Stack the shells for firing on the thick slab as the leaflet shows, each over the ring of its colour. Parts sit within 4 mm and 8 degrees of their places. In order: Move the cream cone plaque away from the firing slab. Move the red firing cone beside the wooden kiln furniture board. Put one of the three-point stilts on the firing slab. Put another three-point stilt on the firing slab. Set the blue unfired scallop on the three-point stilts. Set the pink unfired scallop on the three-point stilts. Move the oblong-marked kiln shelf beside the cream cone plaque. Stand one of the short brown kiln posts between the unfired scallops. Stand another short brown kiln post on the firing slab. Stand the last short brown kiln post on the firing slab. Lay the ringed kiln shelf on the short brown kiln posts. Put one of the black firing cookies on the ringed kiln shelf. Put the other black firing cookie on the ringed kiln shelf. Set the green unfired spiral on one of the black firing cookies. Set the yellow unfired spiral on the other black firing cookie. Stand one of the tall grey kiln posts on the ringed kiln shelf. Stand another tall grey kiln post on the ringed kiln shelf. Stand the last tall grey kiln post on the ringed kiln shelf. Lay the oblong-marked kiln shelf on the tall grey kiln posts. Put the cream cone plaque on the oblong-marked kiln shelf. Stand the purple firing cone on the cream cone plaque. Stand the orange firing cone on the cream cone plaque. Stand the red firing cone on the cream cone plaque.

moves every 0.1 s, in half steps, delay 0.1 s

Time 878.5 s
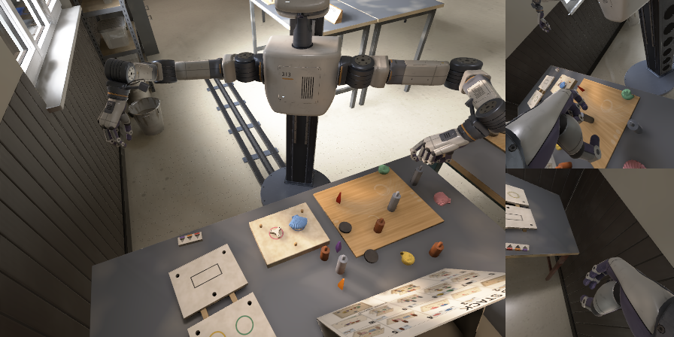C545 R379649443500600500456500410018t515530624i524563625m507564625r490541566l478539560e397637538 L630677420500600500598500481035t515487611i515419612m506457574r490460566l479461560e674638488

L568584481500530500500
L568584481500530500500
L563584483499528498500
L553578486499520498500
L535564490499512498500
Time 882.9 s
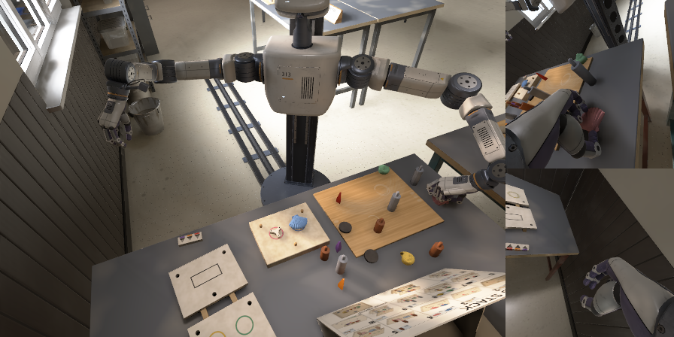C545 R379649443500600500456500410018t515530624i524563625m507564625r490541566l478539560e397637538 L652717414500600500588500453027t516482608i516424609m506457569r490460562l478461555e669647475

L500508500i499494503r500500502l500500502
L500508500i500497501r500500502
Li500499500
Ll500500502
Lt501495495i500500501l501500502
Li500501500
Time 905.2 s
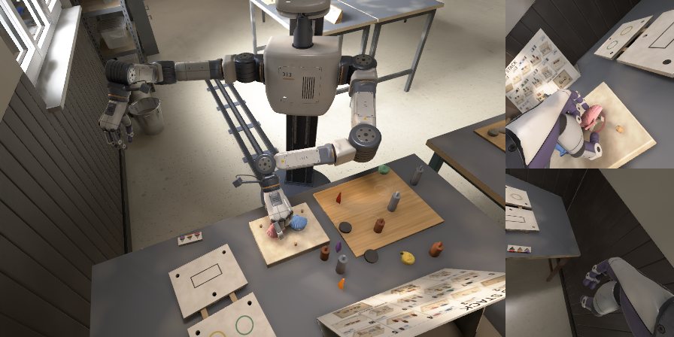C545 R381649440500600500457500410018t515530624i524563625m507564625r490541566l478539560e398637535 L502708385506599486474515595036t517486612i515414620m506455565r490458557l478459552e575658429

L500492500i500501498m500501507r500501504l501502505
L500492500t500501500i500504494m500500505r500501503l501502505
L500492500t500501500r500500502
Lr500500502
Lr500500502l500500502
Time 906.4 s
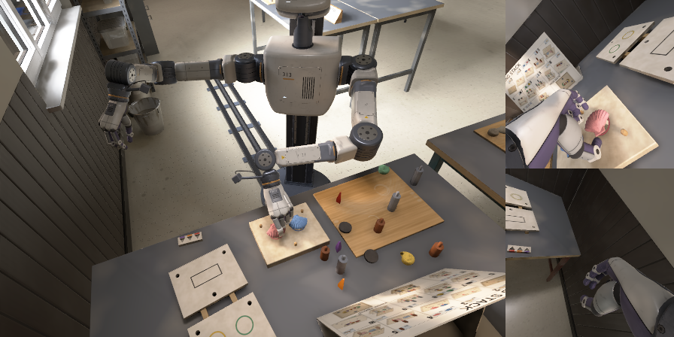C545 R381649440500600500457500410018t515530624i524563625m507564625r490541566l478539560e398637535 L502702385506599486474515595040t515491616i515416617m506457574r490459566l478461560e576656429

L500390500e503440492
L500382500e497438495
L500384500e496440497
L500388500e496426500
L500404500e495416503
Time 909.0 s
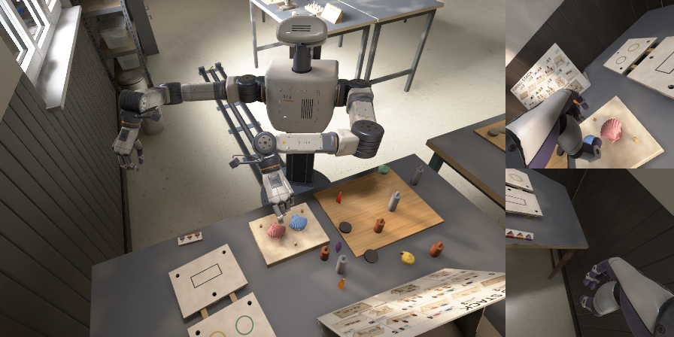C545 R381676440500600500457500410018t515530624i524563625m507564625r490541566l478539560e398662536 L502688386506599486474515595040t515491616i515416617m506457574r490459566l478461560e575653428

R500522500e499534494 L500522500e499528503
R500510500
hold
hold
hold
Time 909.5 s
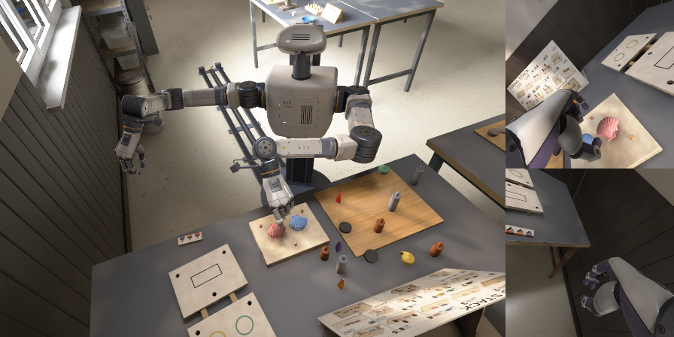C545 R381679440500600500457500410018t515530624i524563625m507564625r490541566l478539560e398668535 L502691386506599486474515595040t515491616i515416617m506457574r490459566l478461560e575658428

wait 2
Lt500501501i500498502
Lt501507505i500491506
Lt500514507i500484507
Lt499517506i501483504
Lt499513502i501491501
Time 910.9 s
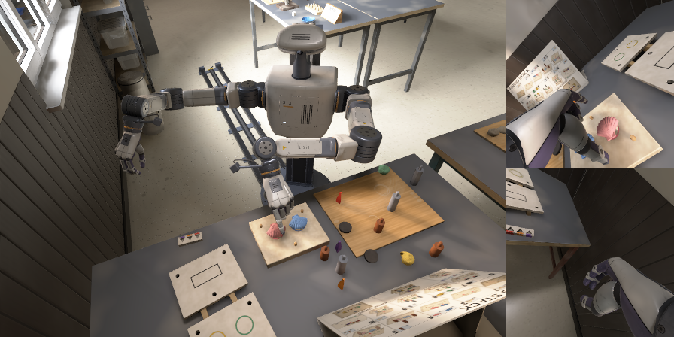C545 R381679440500600500457500410018t515530624i524563625m507564625r490541566l478539560e398668535 L502692386506599486474515595072t516512623i516394624m506457574r490459566l478461560e575658428

Rt548535482i503558489m500544504r498515541l499503522
Rt543551466i502568475m499572488r494562553l491530543
Rt516556456m498567479r493597529l482571532
Rt495543465i499523484r494592492l483577508
Rt493523479i499507494m498515488l487552487
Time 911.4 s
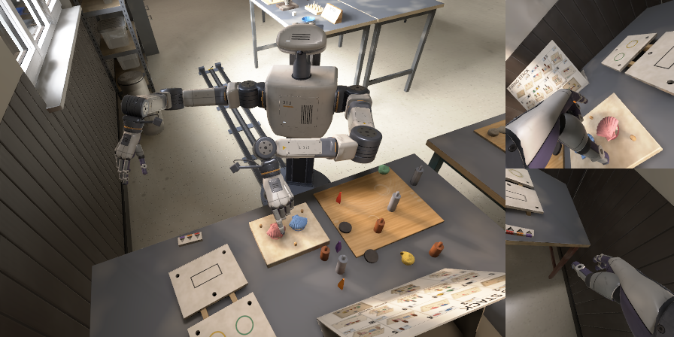C545 R381679440500600500457500410039t569579595i527633607m506632620r485592622l473566603e398668535 L502692386506599486474515595072t516512623i516394624m506457574r490459566l478461560e575658428

Rt496508491i499497502m499502497l498519488
Rt499501499i499479511m500487507r501498501l500502497
Rt501497503i498456510m500464512r502475514l503489506
Rt503495506i498452502m500447504r504450513l505469509
Rt504495504i498464494m500455497r503446503l506461503
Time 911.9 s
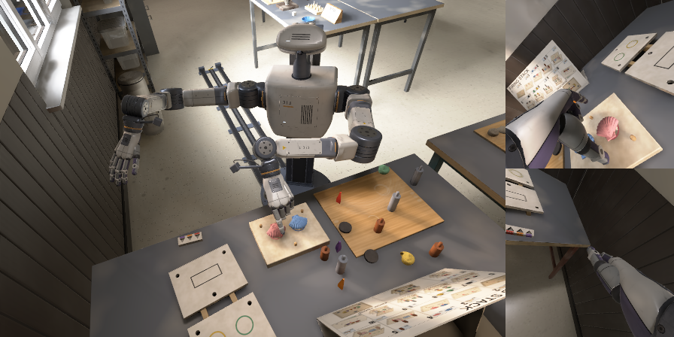C545 R381679440500600500457500410009t561601575i525618613m505632617r483636605l462615593e398668535 L502692386506599486474515595072t516512623i516394624m506457574r490459566l478461560e575658428

Rr502460493l505464494
Rt501498501i500494496m500492496
Ri500497497m500495496l501491495
hold
Ri500499499
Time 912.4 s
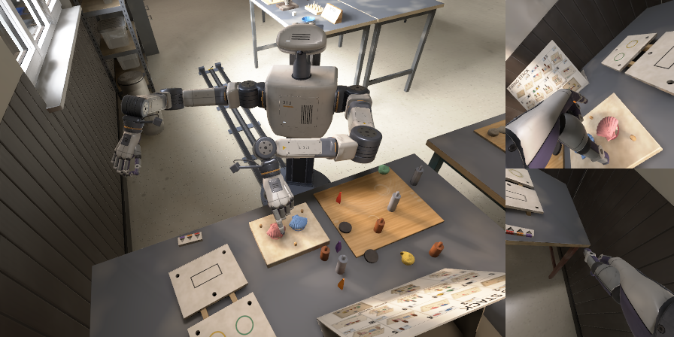C545 R381680440500600500457500410000t564596579i523581606m505586613r486579606l468569591e398668535 L502692386506599486474515595072t516512623i516394624m506457574r490459566l478461560e575658428

hold
R501500497 L499502498499500503500t499489502i499510502
R508506483498500501500 L490504489499498507500t499483502i499518502
R516512464496498502500 L481506478498494514500i500517501
R526520439493496503500 L465512463499492525500t500489500i500512500
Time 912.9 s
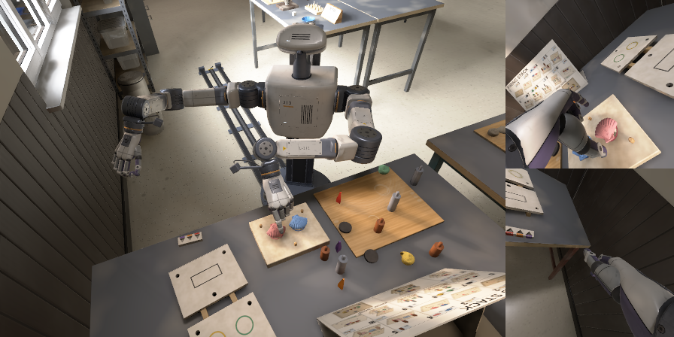C545 R382680438499600499457499410000t564596580i523580605m505584611r486579606l468568591e398668535 L501692384503599486473515595053t515500625i515407626m506457574r490459566l478461560e575659428

R534526418491496504500 L452518450498490532500t500491499i500511500
R541530403489494505500 L441520441495488540500t500490499i500506500
R543530400489494505500 L436522440493488541500t500490500i500505500
R545530399486494504500 L432524441492486544500t500496500i500504500e465526510
R543530400486494504500 L434528445491486542500t500497500e461512512
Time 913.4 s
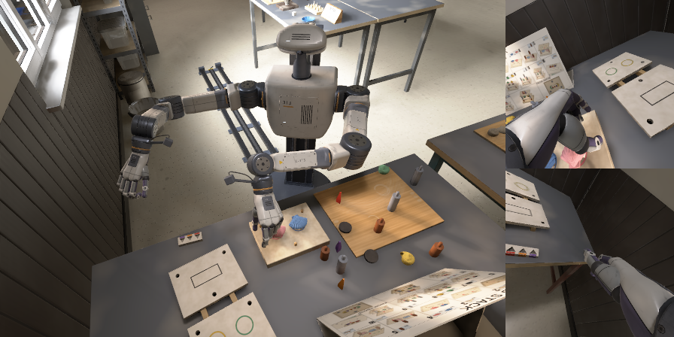C545 R391687416496600491462490408000t564596580i523580605m505584611r486579606l468568591e399670521 L487696371475595482460507591033t515486624i515420625m506457574r490459566l478461560e568665429

R544530397486494504500 L440530453489488538500t500501500i500502500e463512511
R544530397487494506500 L452532463490492529500t501495499i501506499m500500499r500500499l501500498
R544530397487496506500 L467532473493494519500t500499500i500503500m500500501r500501500l501500500
R545530399486496504500 L480528481t500494499i500506499m500500499r500500499l500500499
R544530402486494504500 L489518492t500501500i500497500m500500501r500500501l500500501
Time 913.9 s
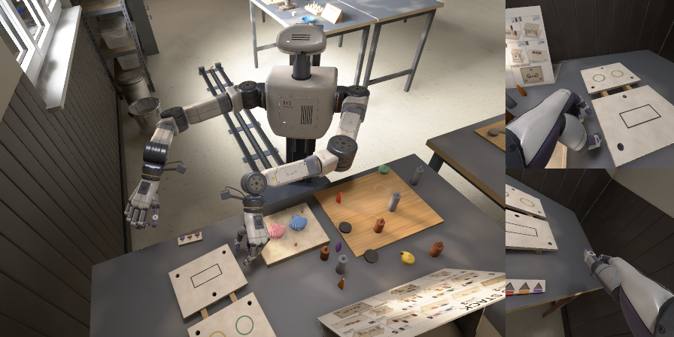C545 R402694389492598480467479408000t564596580i523580605m505584611r486579606l468568591e405674503 L474704361454585473452502588026t515483624i515426625m506457574r490460565l479461559e559670432

R544530402486494504500 L496508497i500497500
R545530399486494504500
R547530398486494504500
R544530397485494505500
R543530400485494505500
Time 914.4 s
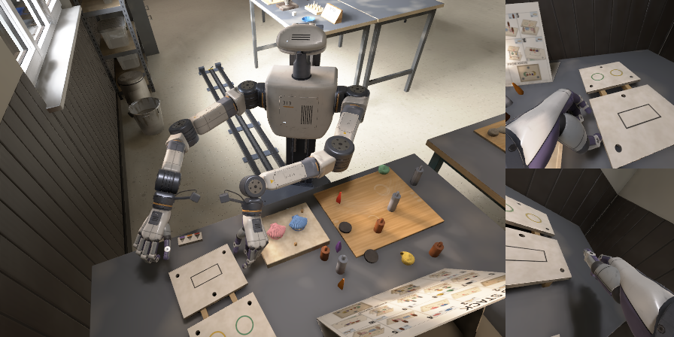C545 R413702363491595469472468409000t564596580i523580605m505584611r486579606l468568591e416678483 L473705360454585473452502587028t515483624i515424625m506457574r490460566l479461560e557671433

R541534405486494504500
R537538418488496503500
R524540444
R512536470
R501520488
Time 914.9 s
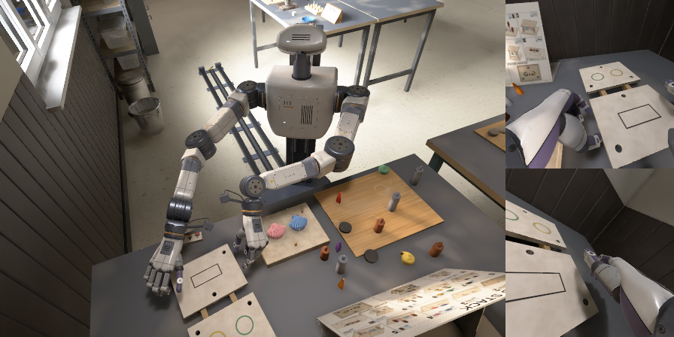C545 R422711343490592461477460411000t564596580i523580605m505584611r486579606l468568591e435681467 L473705360454585473452502587028t515483624i515424625m506457574r490460566l479461560e557671433

hold
hold
hold
R500518500 L500518500
R498534501 L498536501502502499500
R498546501 L498546501
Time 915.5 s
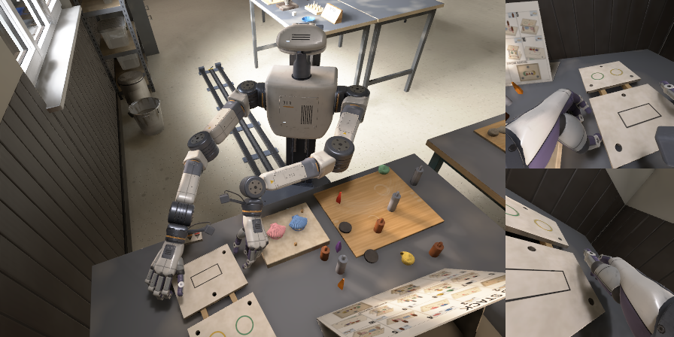C545 R422714342489591461477459412000t564596580i523580605m505584611r486579606l468568591e437682465 L473707360454585473452502588028t515483624i515424625m506457574r490460566l479461560e557672433

R500540500 L497540499
R509524505 L494524496
R515510508 L488510493
R518500509 L482502491
R516500510 L483500492
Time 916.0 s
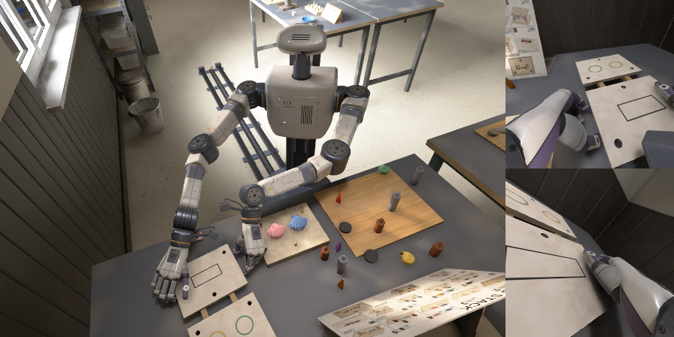C545 R423721343489591461477459412000t564596580i523580605m505584611r486579606l468568591e437686466 L471714359454585474452501588028t515483624i515424625m506457574r490460566l479461560e555676434

L488498494
R510498502 Lt502500501
Ri501496499 Lt504500501
Lt505500501i501500501
Ri501495499 Lt506500501
R510492498i502494499 L494496501i502500501
R510486498 L494488501t507500501
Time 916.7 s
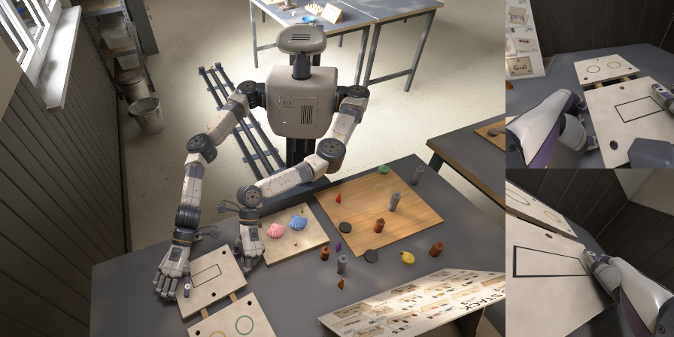C545 R424721345490592462475460412000t564596580i522583605m505584611r486579606l468568591e435686467 L470714358454585474452501588029t512483624i514423626m506457574r490460566l479461560e552676435

R506476508i502494498 L489478510t508500501
R499464525i502494498 L482466526i502501500
R487460548496500502500 L470464545498504501500t509500500e498476501
R476468571496506502500 L463470557498510501500t510500500e499482498
R471478584496510502500i502494498 L459478564498514501500e504490498
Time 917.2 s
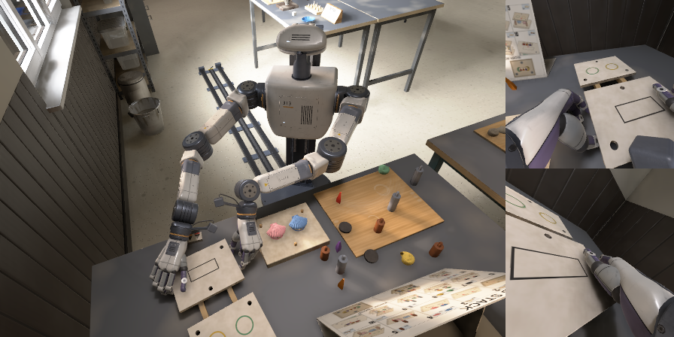C545 R421717349489592462474460412000t564596580i523582605m505584611r486579606l468568591e429685472 L468710363454585474453501588029t512483625i515423626m506457574r490460566l479461560e552673435

R471486589498510501500 L457488569500514500500t510499500e496500502
R471488589498508501500i502494497 L456490570500514500500t510499500e491496504
R470488592498508501500 L456492570500514500500t510499500i501501500
R472494591499508503500 L456494570500514500500t510499500i501501499
R474500585499508503500 L457500567501514502500t511499500
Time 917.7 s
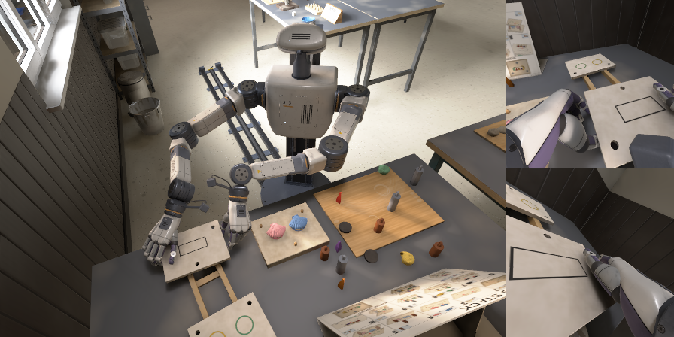C545 R411714371485592463464460416000t564596580i523581605m505584611r486579606l468568591e412686491 L459707379452585479463502593029t513483624i515423626m506457574r490460566l479461560e553672435

R481510571499506503500 L461510558501510502500
R491516546 L471518541
R502516523 L482518522t511499500
L489510510
Ri501494498
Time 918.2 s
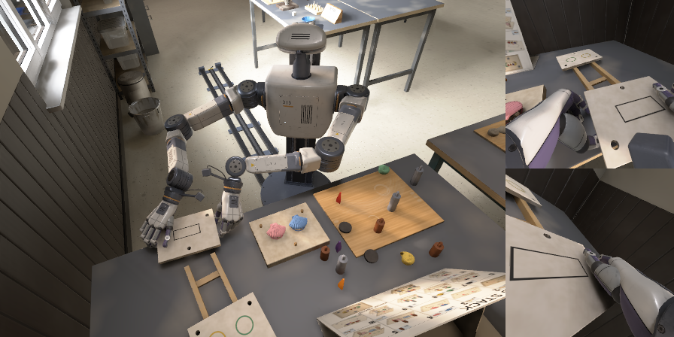C545 R404718386482592465458461418000t564596580i523581605m505584611r486579606l468568591e405687505 L452711391450585483470501595028t514484624i515424625m506457574r490460566l479461560e551675436

L495494503498500501500t511498500i501499501
R513494500
Lt511498500
L494496501
R515500499496494502500 L496504502
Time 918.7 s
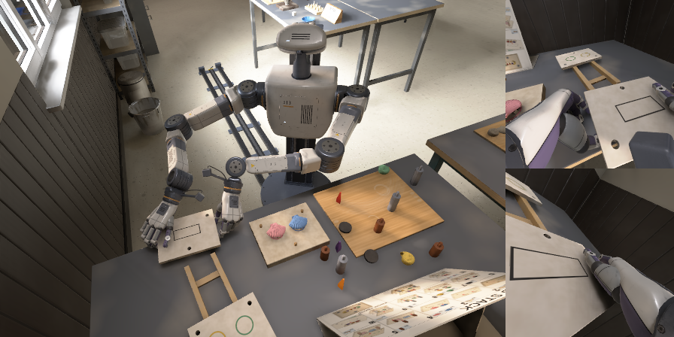C545 R404719386482592465458461418000t564596580i523580605m505584611r486579606l468568591e405687505 L452711391450585483470502596029t515483624i515423625m506457574r490460566l479461560e551675436

R517508499495494503500 L496512502498498501500
R517514499i501495499 L496516502
R515512499 L496512500
R515506499 L496506500
Ri501494498
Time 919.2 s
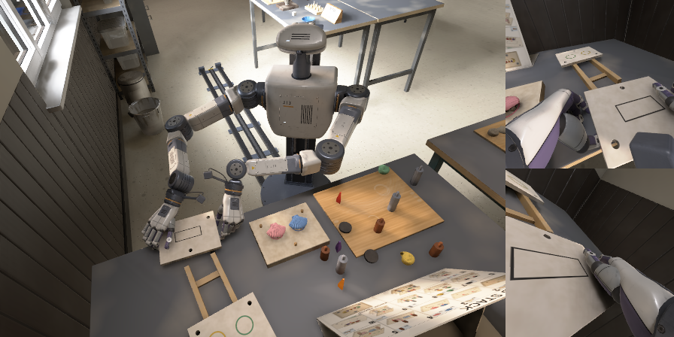C545 R404722386482592464458460419000t564596580i523581605m505584611r486579606l468568591e405688506 L452715392450585482470502595029t515483624i515423626m506457574r490460566l479461560e551677436

Rm500500501
Li500499500
Li499500500
R513498498 L496502500t509498500i499500500
R510500498m501499501 L498502501e498490501
R505500497 L501500502t508499501i501500500e500492500
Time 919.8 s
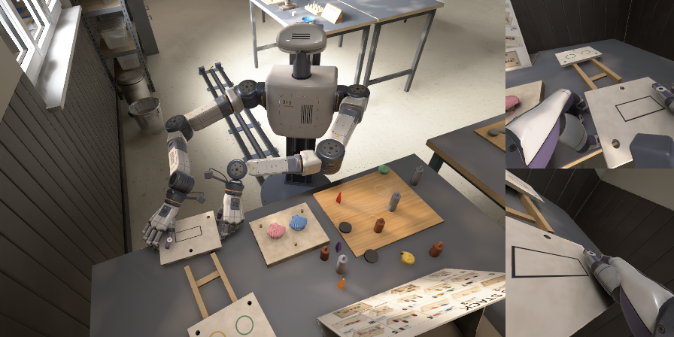C545 R404722386482591464458459419000t564596580i523581605m504584611r486579606l468568591e405688506 L452715392450585483471502596028t516483624i514423626m506457574r490460566l479461560e552678436

R503500496 L504500503
R500502496 L505500502t506499501
R500502496m500501501 L505500502t504499500
R496502497i501498498 L505500502
R494502496i501500499m500502502 L507498501t501500500
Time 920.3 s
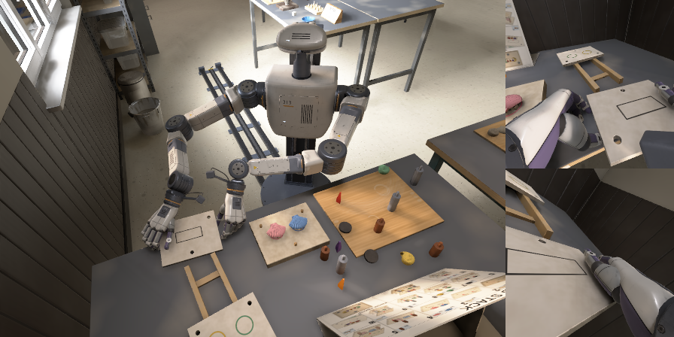C545 R403722386482591463460459418000t564596580i523576604m505583610r486579606l468568591e405688506 L454715392450585482470502595028t520483625i515423625m506457574r490460566l479461560e553677435

R491500495i501501499 L510496502
R488498494i501502500 L512494503500500500500t499501500
R489498496i500503500m499501501 L510496502t499500499
Ri499503501 Lt498500499
Ri499503502m499500499 L501500502t496500499
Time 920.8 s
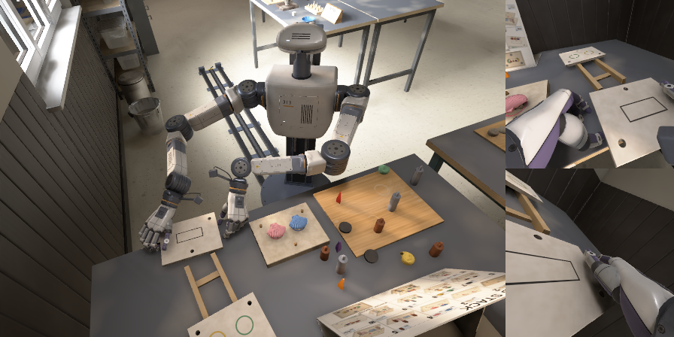C545 R401722385482591463460458418000t564596580i525578603m505585612r486579606l468568591e405688505 L456714393450585482470503595028t520483625i515423626m506457574r490460566l479461560e556677434

Ri499502501 Lt496501500
Ri499501501m500499499
R500496500 L500496500
R500484500 L503480501
R502464499 L507458506
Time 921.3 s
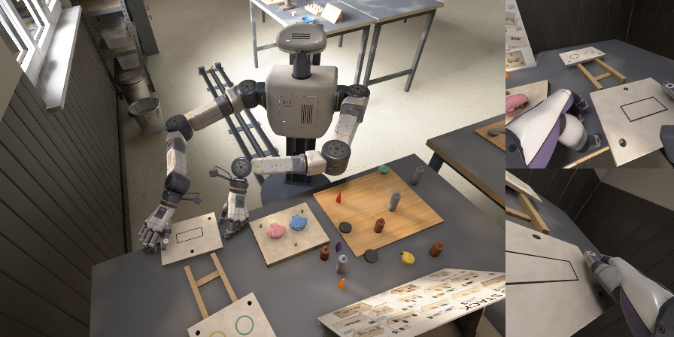C545 R401721385482591463460458418000t564596580i523581605m504584611r486579606l468568591e405688505 L456714393450585482470502595029t516484624i515423626m506457574r490460566l479461560e556677434

R507440501 L520432519e519462489
R512422503498496501500 L535416532e535438486
R520418506491484504500 L550410545e550426483
R526420508483472506500 L561414553e555434485
R531420510478466506500 L566420560e554450488
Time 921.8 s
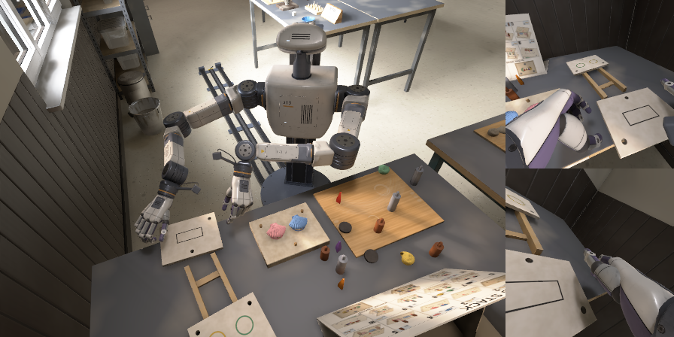C545 R403706385483590460464456418000t564596580i523581605m504584611r486579606l468568591e404683506 L463697399449584482470503595029t516484624i515423626m506457574r490460566l479461560e562665431

R533412509478464506500 L567422561e551456491
R535410508479466503500 L567424561e548456495
R534416506481468502500 L568424561e548450499
R525436506485476501500 L566426560e550432507
R517458503489484501500 L561430555e549420514
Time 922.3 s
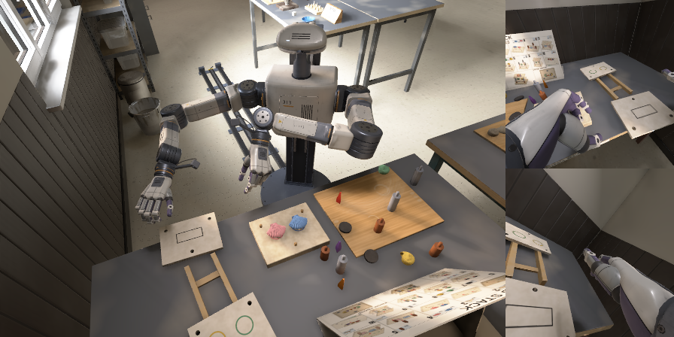C545 R412685386494580441491440420000t564596580i523581605m504584611r486579606l468568591e401677514 L479677414449584482470503595029t516484624i515423626m506457574r490460566l479461560e575653429

R507478501494492501500 L547446544e543422520
L535462532e534438520
R500502500 L517482516e517466512
hold
L500500500
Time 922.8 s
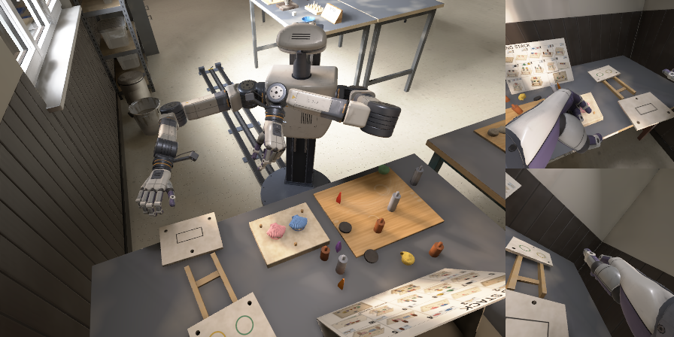C545 R415679387498577436497436423000t564596580i523581605m504584611r486579606l468568591e400676515 L490665424449584482470503595029t516484624i515423626m506457574r490460566l479461560e585637432

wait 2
R502500499499500498500
R504500500499498494500
R509498500500498487500
R516494501500498478500
R526490503498498468500
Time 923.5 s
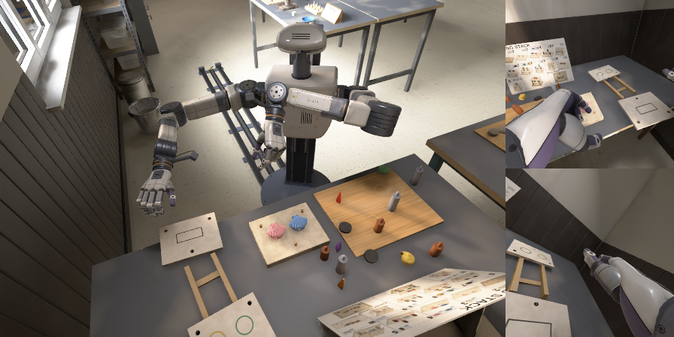C545 R416679387502577436495436423000t564596580i523581605m504584611r486579606l468568591e400676515 L490665424450585482470502595029t516484624i515423626m506457574r490460566l479461560e585637432

R533488504497496457500
R538482506499494447500e498496505
R541474507500494438500e498494505
R544466508500494429500e498494505
R543462511502494420500e498496505
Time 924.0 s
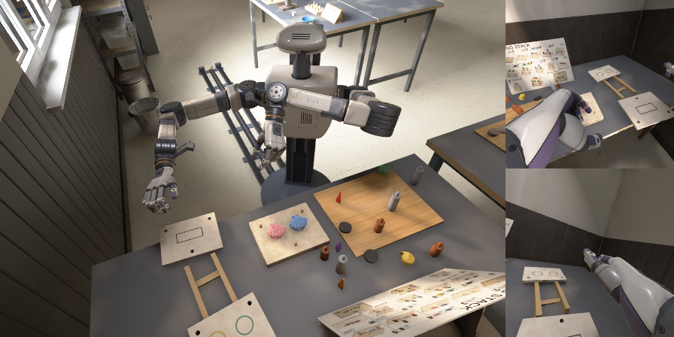C545 R425674388533569436473442423000t564596580i523581605m504584611r486579606l468568591e400676516 L490665424450585482470502595029t516484624i515423626m506457574r490460566l479461560e585637432

R540454514504494410500e497496512
R536446516505494403500e497494508
R529438515508494396500e498498510
R518436516511492393500e498498505
R507432514512492386500e497496512
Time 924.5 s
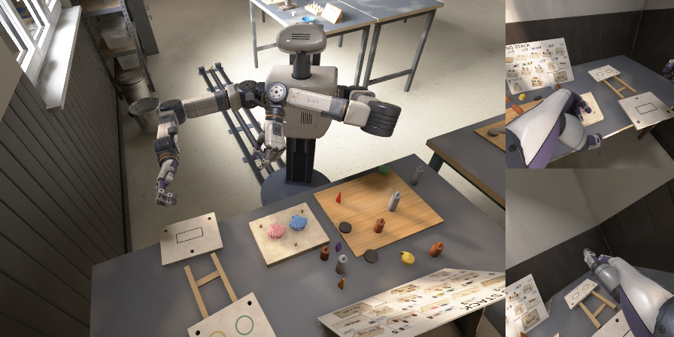C545 R437661391576526440444479420000t564596580i523581605m504584611r486579606l468568591e400675518 L490665424450585482470502595029t516484624i515423626m506457574r490460566l479461560e585637432

R493434514515492382500e497498512
R482436513517490377500e497496512
R469444510518490374500e498500510
R457454507520490373500
R450466506521490371500
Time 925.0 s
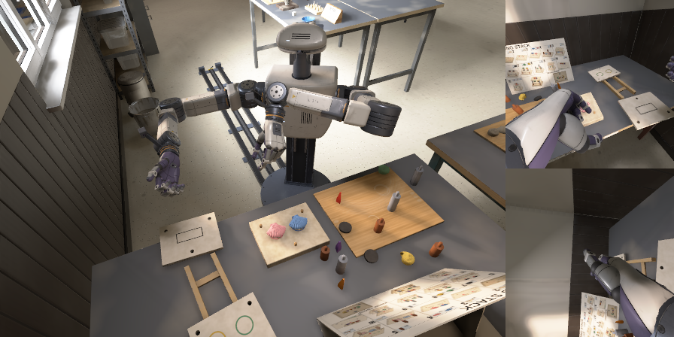C545 R434642395567451444463543418000t564596580i523581605m504584611r486579606l468568591e399674521 L490665424450585482470502595029t516484624i515423626m506457574r490460566l479461560e585637432

R443480505522490370500
R441494501522490373500
R443508501522490374500
R446524499521492377500
R452534501521492381500
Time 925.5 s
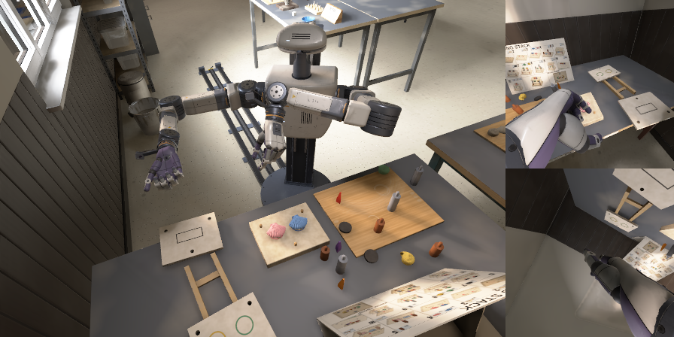C545 R417636395495425434536560428000t564596580i523581605m504584611r486579606l468568591e399673524 L490665424450585482470502595029t516484624i515423626m506457574r490460566l479461560e585637432

R461544501521494386500
R470548501521496390500
R479552503519498396500
R487552506519498405500
R493552508517500410500
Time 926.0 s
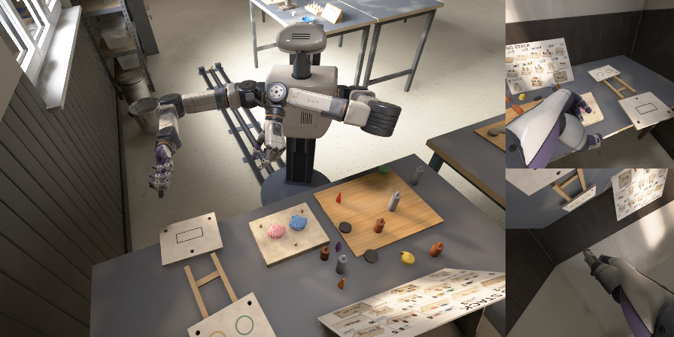C545 R406649395442472423577511438000t564596580i523581605m504584611r486579606l468568591e398672526 L490665424450585482470502595029t516484624i515423626m506457574r490460566l479461560e585637432

R499548507515502420500
R506546508515502429500
R508540507515502438500e499494507
R509532509512502446500e498492505
R508526507510502455500
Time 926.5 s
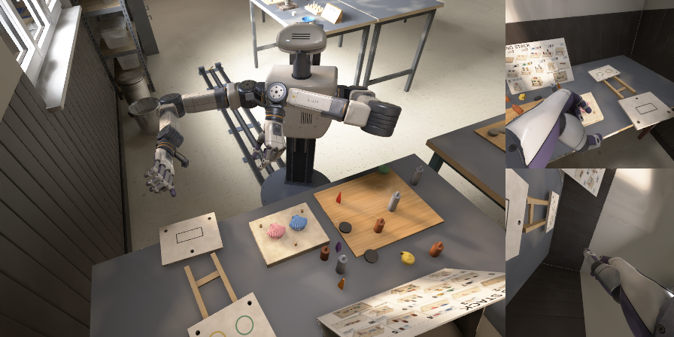C545 R405663397441525424569467436000t564596580i523581605m504584611r486579606l468568591e398673528 L490665424450585482470502595029t516484624i515423626m506457574r490460566l479461560e585637432

R508522507509502467500
R504514505507502477500
R504508503503502488500
R501502502502500495500
hold
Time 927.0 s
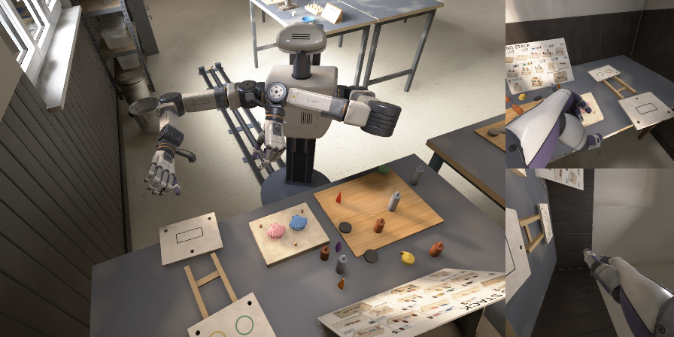C545 R407669399449545427557454432000t564596580i523581605m504584611r486579606l468568591e398672529 L490665424450585482470502595029t516484624i515423626m506457574r490460566l479461560e585637432

R500500500500500500500
hold
hold
B500500502
B500500509
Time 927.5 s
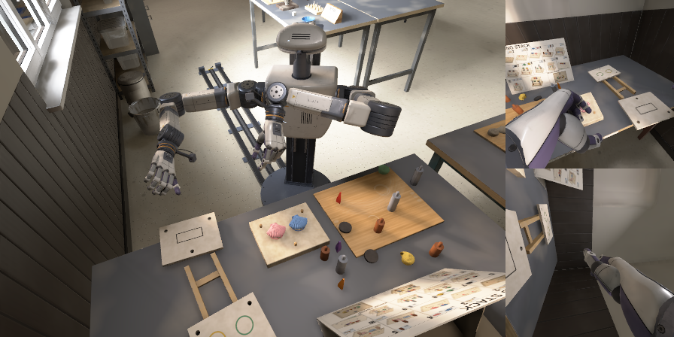C545 R407669399449545427557454432000t564596580i523581605m504584611r486579606l468568591e398672529 L490665424450585482470502595029t516484624i515423626m506457574r490460566l479461560e585637432

B500500520
B500500531
B500500540
B500500549
B500500557
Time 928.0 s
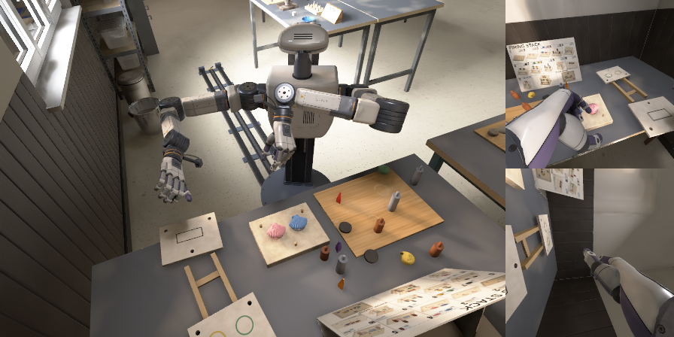C545 R420669388456545423562454437000t564596580i523581605m504584611r486579606l468568591e399672517 L500665420451585478462502592029t516484624i515423626m506457574r490460566l479461560e594637437

B500500565
B500500571
B500500576
B499500580
B499500581
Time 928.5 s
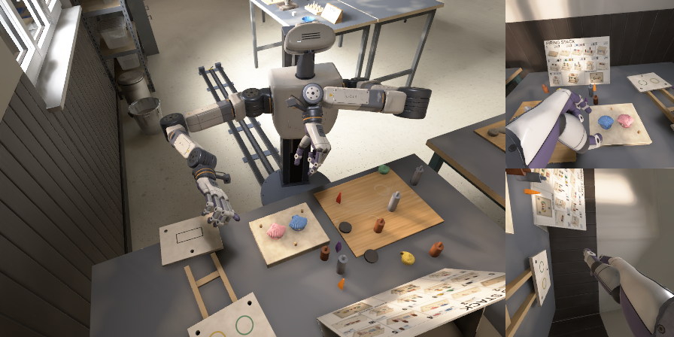C545 R460669363475546414576454454000t564596580i523581605m504584611r486579606l468568591e409672483 L531665414458585467441502581029t516484624i515423626m506457574r490460566l479461560e618637452

B500499582
B500499582
B500500579
B500501576
B500500571
